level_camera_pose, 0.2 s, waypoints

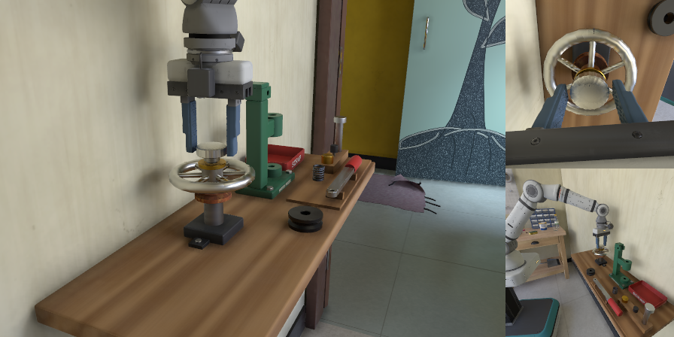R -61 173 615, -1 100 -1, 96 1 -27, 52. Camera 314, 0 32 95, 100 0 0
R485543404499600499596501473052

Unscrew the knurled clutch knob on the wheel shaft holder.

R485544404499600500571500430052
